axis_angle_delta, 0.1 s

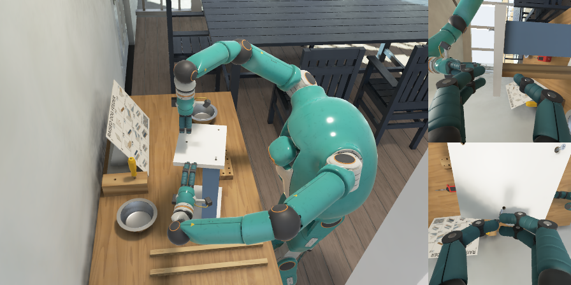R 516 -16 436, 2 -2 -100, 7 100 -1, 0, tips 0 -10 130, 12 8 130, -12 6 130. L 508 135 368, -22 -98 0, 0 0 -100, 49, tips 0 33 145, 12 -33 147, -12 -32 147. Base. Camera 566 958 1283, -11 -72 -68, -99 12 4

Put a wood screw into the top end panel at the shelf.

right position: 0.1 0.3 -0.5; rotation: -0.80 -0.60 0.00 3.3; thumb: 0.0 0.2 -0.1; index: 0.0 -0.3 -0.1; middle: 0.0 -0.1 0.1
left position: 0.0 0.0 0.0; gripper: 4.9; thumb: 0.0 0.0 0.0; index: 0.0 0.0 0.0; middle: 0.0 0.0 0.0
base: 0.0 0.0 0.0
